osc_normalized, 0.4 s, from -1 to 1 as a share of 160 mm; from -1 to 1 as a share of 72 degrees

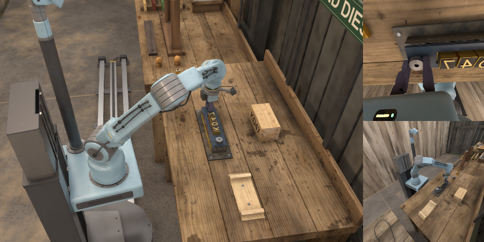R 527 77 69, -1 0 -100, 1 -100 0, 25. Base. Camera 81 -1012 1084, 21 70 -68, 96 -28 0

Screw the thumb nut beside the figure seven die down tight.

[-0.018, 0.007, 0.001, 0.000, 0.000, -0.214, 0.99, 0.000, 0.000, 0.000]
